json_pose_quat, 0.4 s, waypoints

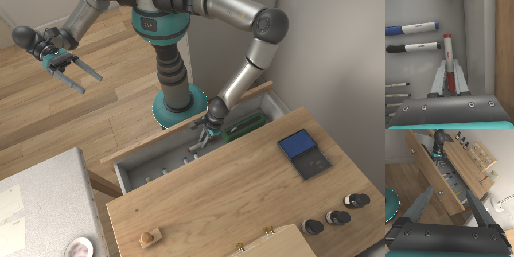R 379 -82 315, 18 86 -47, 91 4 42, 80. L 359 287 26, 23 -23 -95, -70 -71 0, 15. Camera 688 426 858, -41 -21 -89, -32 94 -8
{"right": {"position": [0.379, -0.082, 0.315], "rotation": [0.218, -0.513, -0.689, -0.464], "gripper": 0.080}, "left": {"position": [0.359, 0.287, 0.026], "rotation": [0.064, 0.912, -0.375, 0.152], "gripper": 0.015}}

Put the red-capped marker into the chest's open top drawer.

{"left": {"position": [0.360, 0.288, 0.011], "rotation": [0.063, 0.913, -0.374, 0.152], "gripper": 0.031}}
